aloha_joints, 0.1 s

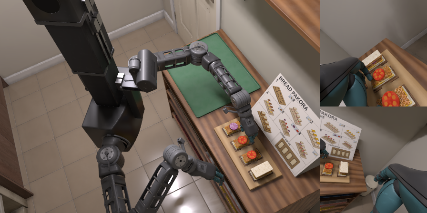R joints 91 68 -59 128 -102 96 -124, 452 -251 1135, 0 0 -100, 100 0 0, 96, tips 15 -12 123, 21 106 124, 4 106 125, -13 107 122. L joints 79 35 -82 89 82 -54 -3, 605 59 910, 0 1 -100, -58 82 1, 40, tips 15 -9 116, 15 -85 117, 6 -44 74, -10 -40 66. Torso joints 281. Base. Camera 541 -691 2404, -23 49 -84, 97 21 -14
[1.379, 0.615, -1.438, 1.545, 1.430, -0.950, -0.044, 0.42, 0.015, -0.009, 0.116, 0.015, -0.085, 0.117, 0.006, -0.044, 0.074, -0.010, -0.040, 0.066, 1.592, 1.186, -1.030, 2.230, -1.775, 1.667, -2.170, 1.00, 0.015, -0.012, 0.123, 0.021, 0.106, 0.124, 0.004, 0.106, 0.125, -0.013, 0.107, 0.122, 0.281, 0.000, 0.000, 0.000]

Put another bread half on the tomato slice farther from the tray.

[1.351, 0.787, -1.413, 1.700, 1.455, -0.960, -0.068, 0.41, 0.015, -0.009, 0.116, 0.015, -0.085, 0.117, 0.006, -0.044, 0.074, -0.010, -0.040, 0.066, 1.593, 1.185, -1.031, 2.229, -1.776, 1.668, -2.170, 1.00, 0.015, -0.012, 0.123, 0.021, 0.106, 0.124, 0.004, 0.106, 0.125, -0.013, 0.107, 0.122, 0.281, 0.000, 0.000, 0.000]
